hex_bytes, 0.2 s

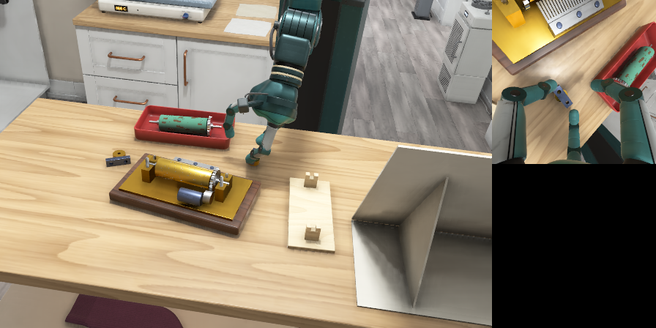R 36 526 793, -39 91 13, -17 -20 96, 62, tips 0 -40 152, 34 20 153, -34 20 152. Base. Camera 576, 4 59 81, 100 -6 0

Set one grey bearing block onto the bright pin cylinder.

7C67E08A6800800800906800800800800800800800800800800800800
